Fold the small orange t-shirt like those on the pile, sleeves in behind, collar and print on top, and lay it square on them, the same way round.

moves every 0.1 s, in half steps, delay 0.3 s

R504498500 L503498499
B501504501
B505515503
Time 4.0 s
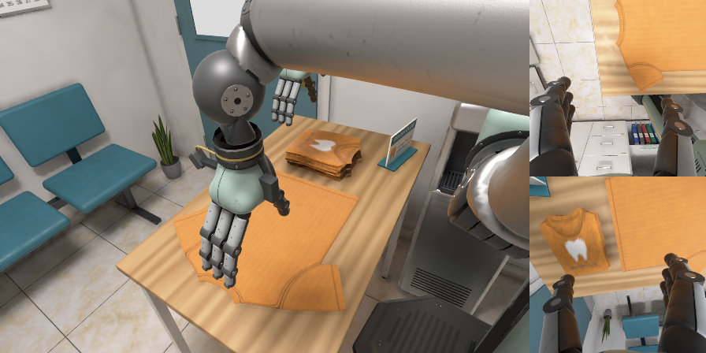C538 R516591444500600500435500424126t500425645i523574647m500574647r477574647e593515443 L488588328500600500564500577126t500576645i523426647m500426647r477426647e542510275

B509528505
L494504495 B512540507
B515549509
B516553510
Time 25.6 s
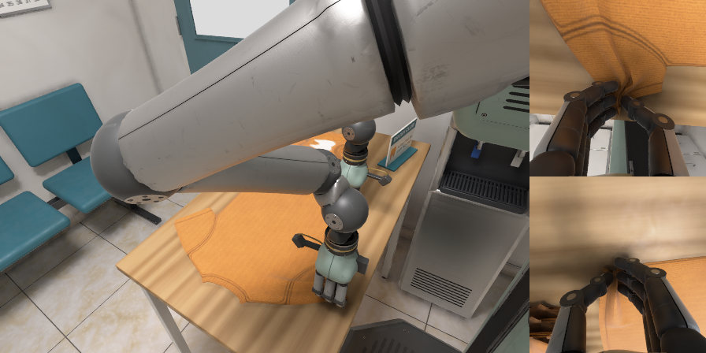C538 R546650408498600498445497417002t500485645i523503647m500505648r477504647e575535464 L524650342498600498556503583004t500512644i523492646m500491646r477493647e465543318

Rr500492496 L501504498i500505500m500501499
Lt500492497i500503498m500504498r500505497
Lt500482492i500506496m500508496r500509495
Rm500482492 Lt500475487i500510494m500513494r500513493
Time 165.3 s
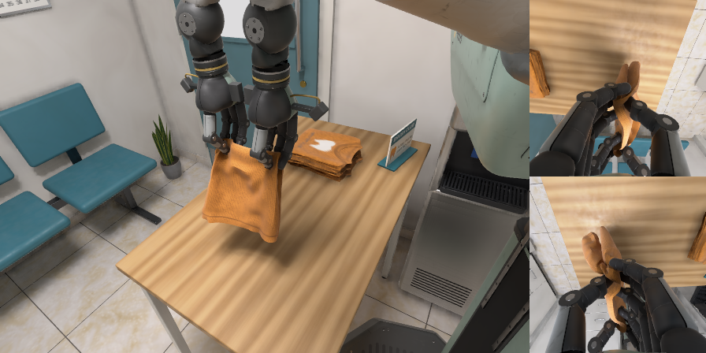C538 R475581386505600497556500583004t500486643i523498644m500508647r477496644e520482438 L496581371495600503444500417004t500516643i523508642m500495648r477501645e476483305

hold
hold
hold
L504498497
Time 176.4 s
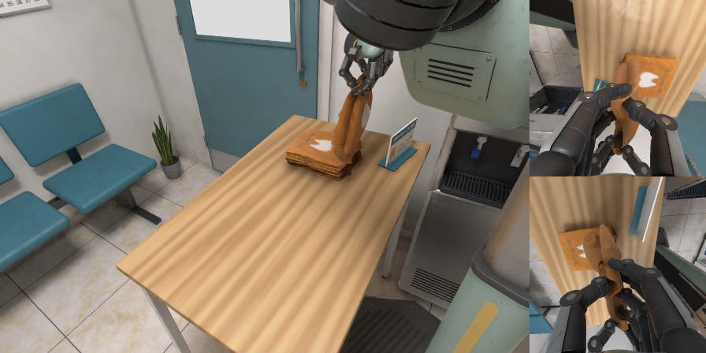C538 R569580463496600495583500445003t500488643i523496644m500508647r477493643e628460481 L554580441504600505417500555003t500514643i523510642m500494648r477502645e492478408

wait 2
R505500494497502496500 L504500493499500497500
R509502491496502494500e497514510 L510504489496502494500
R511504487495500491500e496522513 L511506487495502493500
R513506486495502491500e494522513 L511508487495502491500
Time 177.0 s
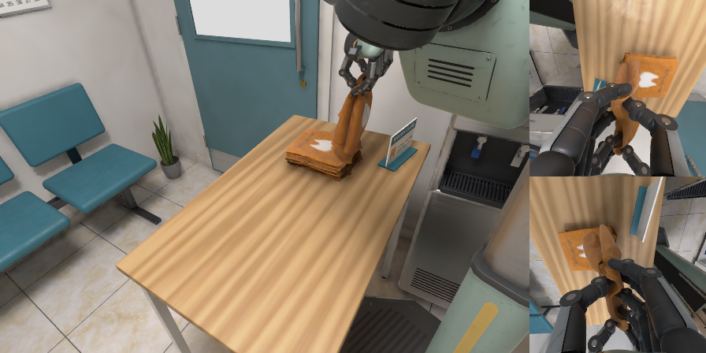C538 R569580462497600495583500445003t500488643i523496644m500508647r477493643e628460481 L554580441504600505417501555003t500514643i523510642m500494648r477502645e492478408

R513508486494502490500e492520512 L513508486494502490500
R513510486494502490500e489522513 L511510486494500490500
R512512488494502490500e487524514 L511512487494500490500
R511512487492502489500e487524514 L511514487494502490500
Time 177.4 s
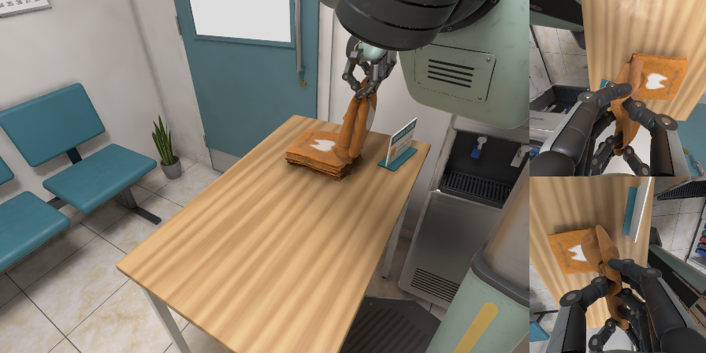C538 R572581460503600491582493444003t500488643i523496644m500508647r477493643e627464483 L557582439510600501418508556003t500514643i523510642m500494649r477502645e490481407

R511516487492502489500e485524513 L508516488494502490500
R511518487494502490500e484530514 L508518488494502490500
R511522487495502488500e484538519 L511522487493502488500
R511524487492502489500e484546519 L509524486493502488500
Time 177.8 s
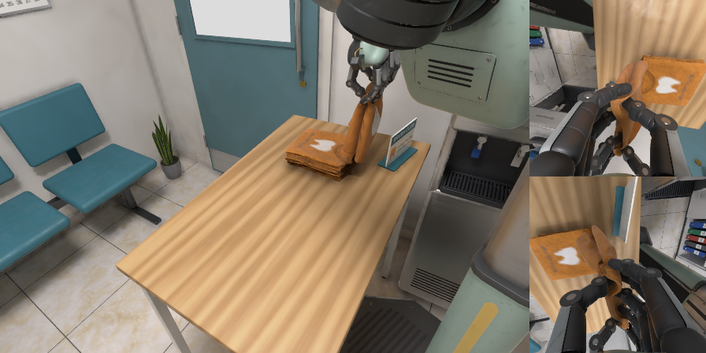C538 R574584458510598485581483443003t500488643i523496644m500508648r477493643e625468486 L560585437517598496419517556003t500514643i523510642m500493649r477502645e487485408

R507524490492500489500e483542516 L504524491494502490500
R505524494494500490500e480536513 L503522495494500490500
R498520499496502494500e480530508 L496520498495500493500
R492518503498502495500e482528509 L491518500495500496500
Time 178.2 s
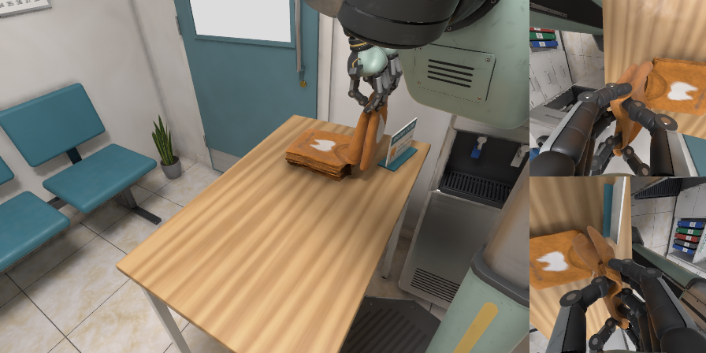C538 R577589456518596479578473444003t500488643i523496644m500508648r477493643e622476489 L562590435525596490422527556003t500514643i523510642m500493649r477502645e484491408

R487516505497500496500m500482492e481526506 L487518505497500496500
R483514507497500496500e479526506 L483514507499500497500
R481510511 L480510510499500497500
R480506513 L479508512
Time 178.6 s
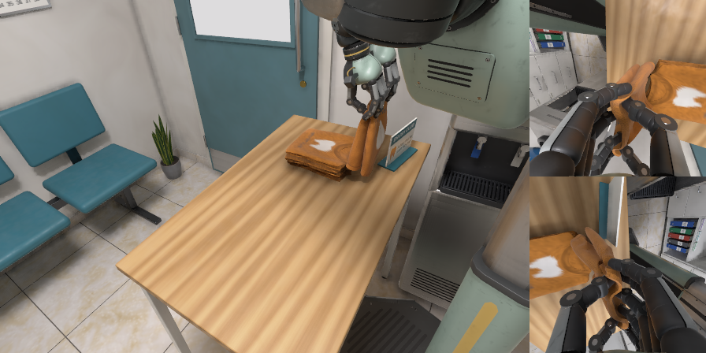C538 R576594456523594476576467445003t500488643i523496644m500508648r477493643e619483492 L561595435530594486423533555003t500514642i523510642m500493649r477502645e483496408

R479504512 L478506514
R475504515 L476504513
R475504515 L475504515
R475504515 L475504515
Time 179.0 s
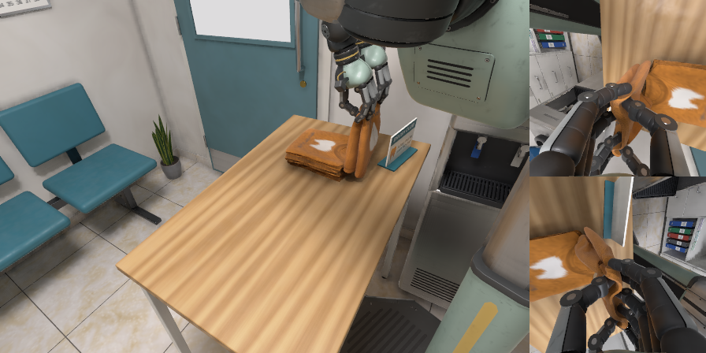C538 R572597459524594475576465445003t500488643i523496644m500509648r477493643e615487492 L557598438531594485424534555003t500513642i523510642m500493649r477502645e481498407

R475506515 L475506515
R478506514 L476506513
R480506513 L479508512
R480508513 L479508512
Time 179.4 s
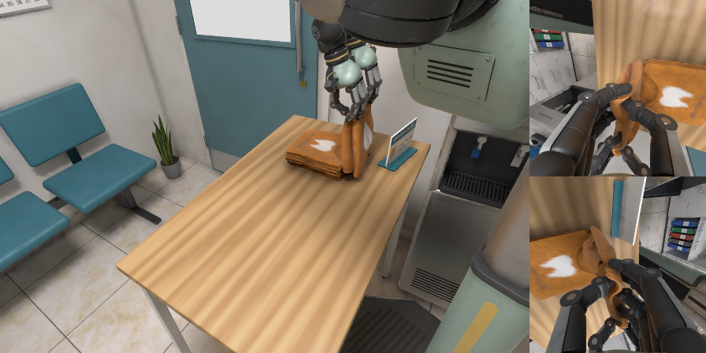C538 R566598463524594475576465445003t500488643i523496644m500509648r477493643e610488492 L551599442531594485424534555003t500513642i523510642m500493649r477502645e480498406

R480508513 L480508510
R481508511 L481508511
R482508509 L484508510
R485506508 L485506508
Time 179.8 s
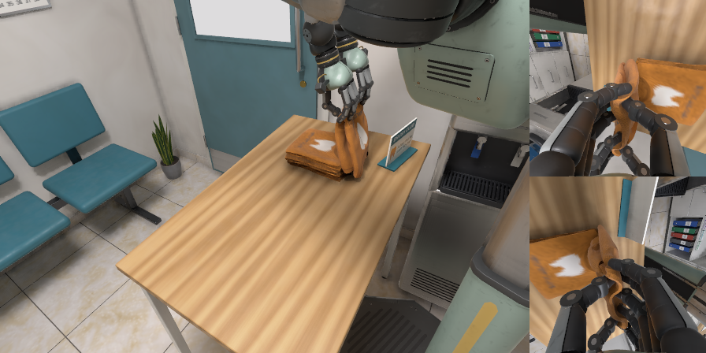C538 R562600467524594475576465445003t500488643i523496644m500509648r477493643e606489491 L546601446531594485424534555003t500513642i523510642m500493649r477502645e479499406

R491502505
L496500498
hold
hold
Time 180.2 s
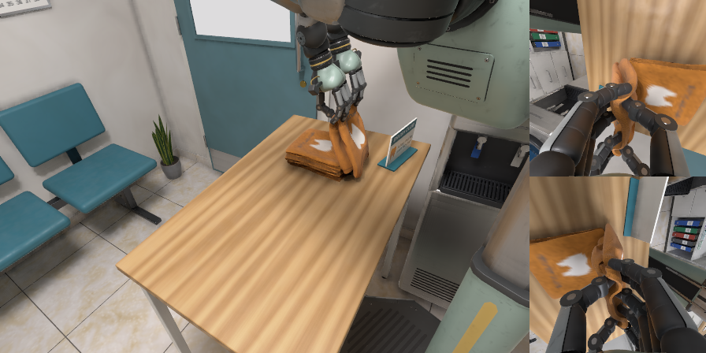C538 R558602469524594475576465445003t500488643i523496644m500509648r477493643e602491490 L543602448531594485424534555003t500513642i523510642m500493649r477502645e479500406

hold
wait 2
R495502502 L495502502
R488506505 L488506505
R483510507 L483510507
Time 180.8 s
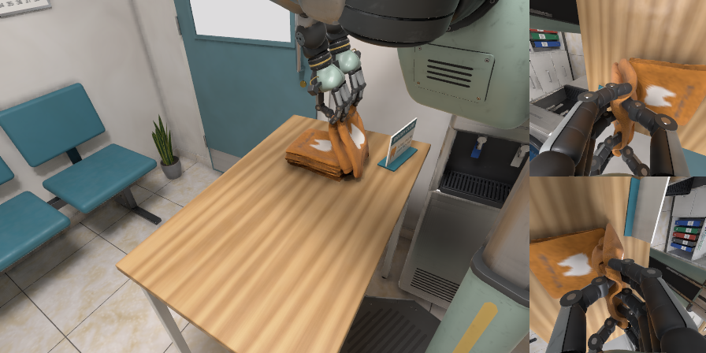C538 R558602469524594475576466445003t500488643i523496644m500509648r477493643e602491490 L543603448531594485424534555003t500513642i523510642m500493649r477502645e479500406

R480512510 L480512510
R479514512e480530499 L477514511
R479516512 L477514511
R478518514502500501500 L479516512
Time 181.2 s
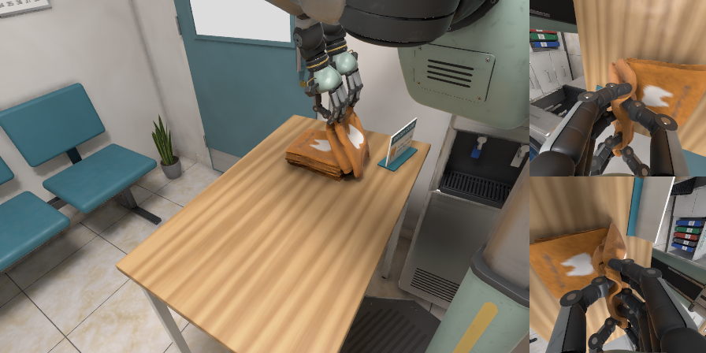C538 R555603471524594475576466445003t500488643i523496644m500509648r477493643e599492490 L540604450531594485424534555003t500513642i523510642m500493649r477502645e479501406

R475518515502498501500 L478518514
R475518515 L475520515
R475518515 L474520516
R477520515 L475520515e509508509
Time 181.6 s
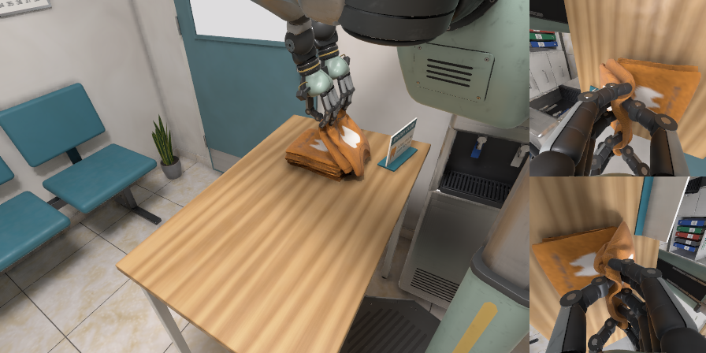C538 R550607474524594475576466445003t500488643i523496644m500509648r477493643e595497489 L535608453531594485424534555003t500513642i523510642m500493649r477502645e479503406

R477520515 L477520515
R479520516 L478520514
R480520515 L480520513
R481518511 L481520511
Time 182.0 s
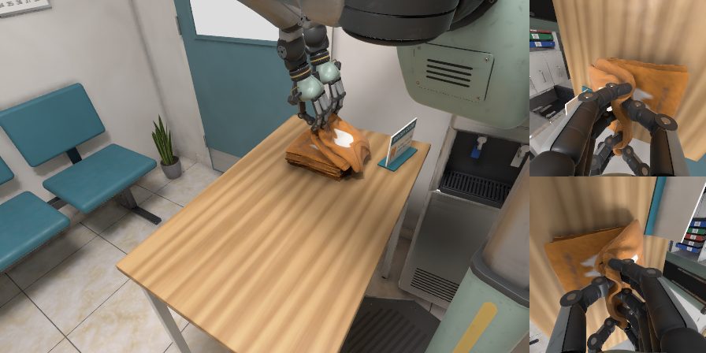C538 R545612478524594475576466445003t500488643i523496644m500509648r477493643e589501487 L530612457532594485424534555003t500513642i523510642m500493649r477502645e481505407

R483516512 L481516511
R486514511e479530488 L484514510
R489512508e484530492 L490512506
L496506503
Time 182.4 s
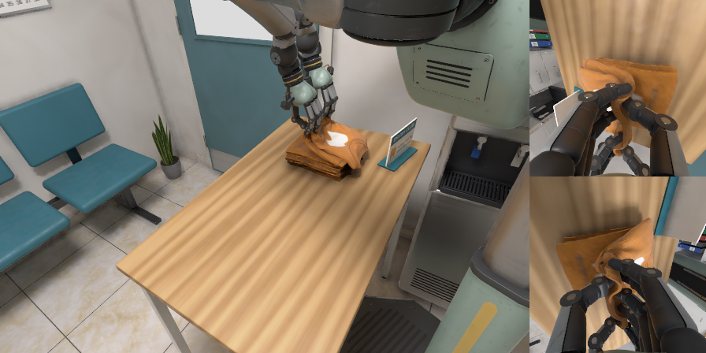C538 R540617481524594475576466445003t500488643i523496644m500509648r477493643e583505484 L525617460532594485424534555003t500513642i523510642m500493649r477502645e483508409

L498500499
hold
hold
R499498497
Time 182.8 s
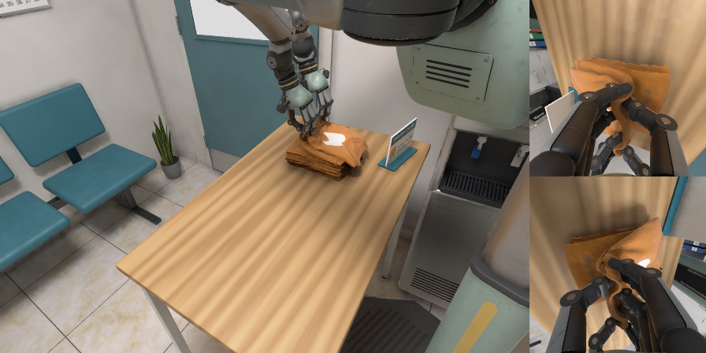C538 R537620483524594475576466445003t500488643i523496644m500509648r477493643e580510483 L522620462531594485424534555003t500513642i523510642m500493649r477502645e484510410

hold
L501500498e507494508
Le513482511
Le514474511
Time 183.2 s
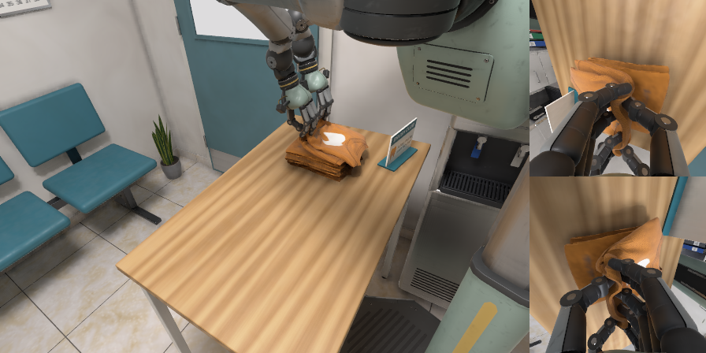C538 R537619483524594475576466445003t500488643i523496644m500509648r477493643e580509482 L522620462531594485424534555003t500513642i523510642m500493649r477502645e484510410

L502498496e517474511
R501500498 L499498497e516484508
R497502501 L496500500e505500504
R494504504 L492506503
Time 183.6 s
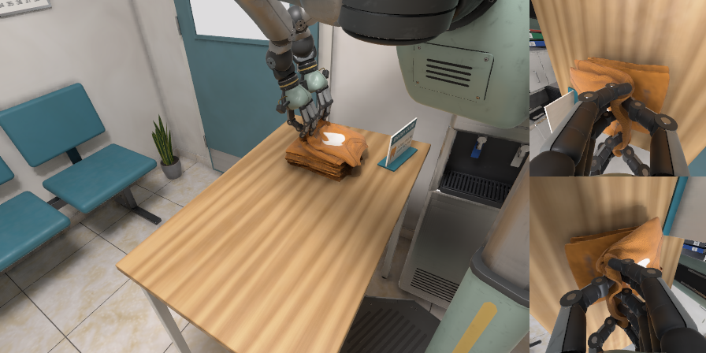C538 R537619483524594475576466445003t500488643i523496644m500509648r477493643e580509482 L522620462531594485424534555003t500513642i523510642m500493649r477502645e486506411

R488506507 L488508505
R488510507 L487512505
R487512509 L486512506
R487514509 L485514508
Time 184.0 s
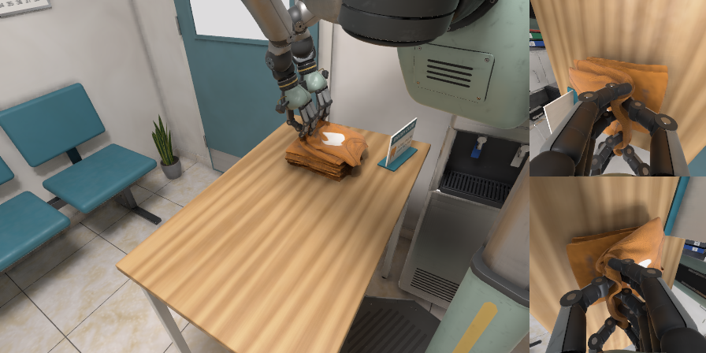C538 R536620484524594475576466445003t500488643i523496644m500509648r477493643e579510482 L521620463531594485424534555003t500513642i523510642m500493649r477502645e488504412

R487516509 L486516506500498500500
R487516509 L488516507
R487516509 L488516507
R488516507 L488518505
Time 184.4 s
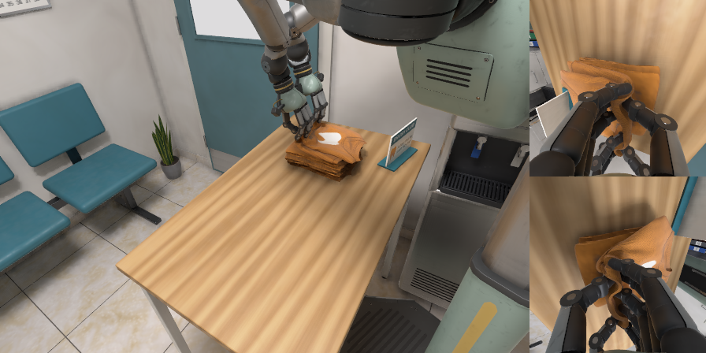C538 R533623486524594475576466445003t500488643i523496644m500509648r477493643e574514478 L518623465531594485424534555003t500513642i523510642m500493649r477502645e489507413

R490516506 L491518505501498503500
R494516504 L491516505
R496516503500498500500 L494516504
R497514501 L496514503
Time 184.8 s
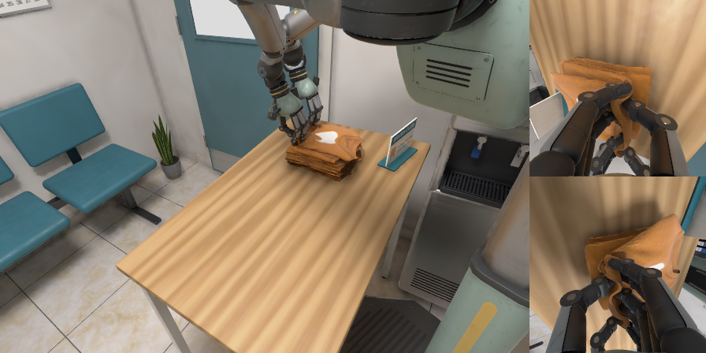C538 R530627489524594475576465445003t500488643i523496644m500509648r477493643e569519473 L515628467532594485424535554003t500513642i523510642m500493649r477502645e491512414

R497510501 L496512500e513510506
R498508499501500503500 L496508498e511504505
L499504497
hold
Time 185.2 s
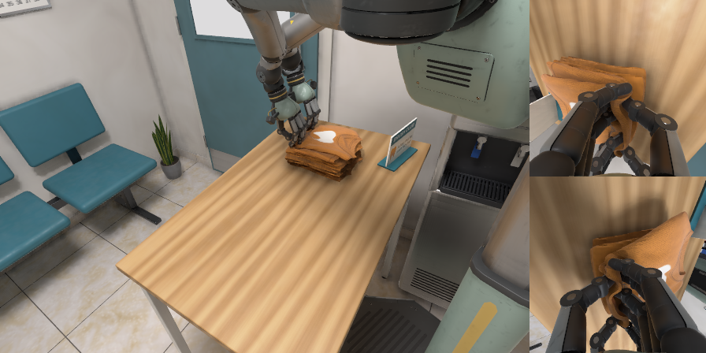C538 R528631490525594475577465446003t500488643i523496644m500509648r477493643e565524469 L514631469531594486423534554003t500513642i523510642m500493649r477502645e492515415

L499502497
hold
Rt500517491i500495497m500484493r500496498 Lt500484492i500500499m500518491r500507496
R504500497502500501500t500506497i500507501m500496497r500510502 L498500499t500494497i500487503m500505495r500494500
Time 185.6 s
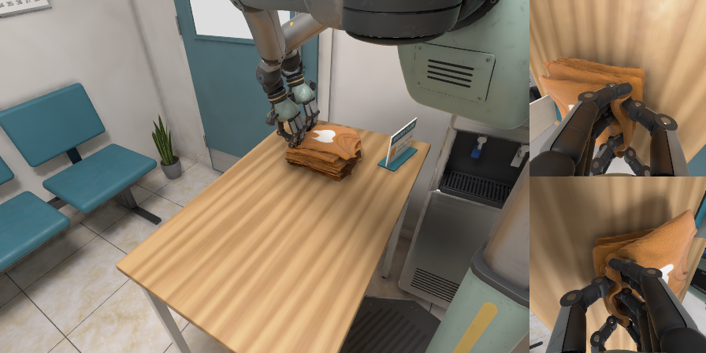C538 R528632490524594475577466446003t500488643i523497644m500509648r477493643e565525468 L513632469531594486423534554003t500513642i523510642m500493649r477502645e493515415

R503498499t500489501i500523503m500513499r500521503 L496498498502498501500t500510501i500471505m500488498r500478502
R503496499501500503500t500480502i500527502m500520499r500532503 L496498498501498503500t500518503i500468505m500483499r500473502e498508499
R502496496503500504500t500478502i500523501m500521499r500529501 L496494498501500503500t500520503i500475502m500483498r500476501e498510499
R504494497503500504500i500518500m500513499r500519500 L498494499503500504500t500514502i500482500m500482498r500484500e498506499
R504494497503500504500t500494500i500509500m500505500r500509500 L500494500503500504500t500507501i500490500m500490500r500492500e502504501
